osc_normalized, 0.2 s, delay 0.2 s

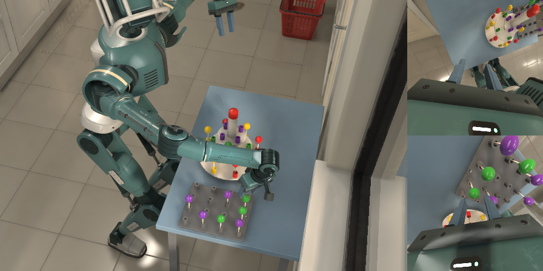R 564 -254 111, -29 8 -95, -60 -79 12, 40. L 294 259 353, 31 -29 -91, -42 -90 15, 44. Base. Camera 821 -1385 1577, -24 65 -72, 93 36 2

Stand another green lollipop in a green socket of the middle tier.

[-0.001, -0.002, -0.062, 0.000, 0.000, 0.000, 0.26, 0.000, 0.000, 0.000, 0.000, 0.000, 0.000, 0.20, 0.000, 0.000, 0.000]
